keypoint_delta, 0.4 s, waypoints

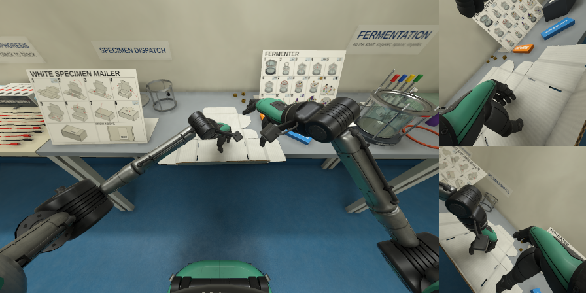R 107 291 354, -16 92 35, -36 -39 85, 96, tips 15 -12 123, 21 104 125, 4 106 125, -13 107 121, -28 104 103. L 19 446 424, 7 100 6, -41 9 -91, 45, tips 15 -16 124, 21 -76 125, 4 -76 125, -12 -77 122, -28 -78 109. Base. Head 0 40. Camera 1297, 0 73 68, 100 0 0

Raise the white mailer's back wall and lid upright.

R502445540500499492517506501t500500501i500501500m500500500r500500500l499502499 L495506493496494478470509478t500500500i500500500m500500500l500500500 B500500500
